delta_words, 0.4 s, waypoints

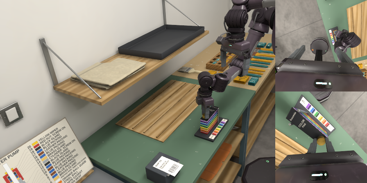R 262 781 1125, 0 100 0, 16 0 -99, 29. L 351 464 988, 0 100 0, -46 0 89, 110. Base. Camera 909, -6 47 88, 99 13 0

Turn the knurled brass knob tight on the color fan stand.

R down 1 tipaway 0 open 15 L right 0 B500500500
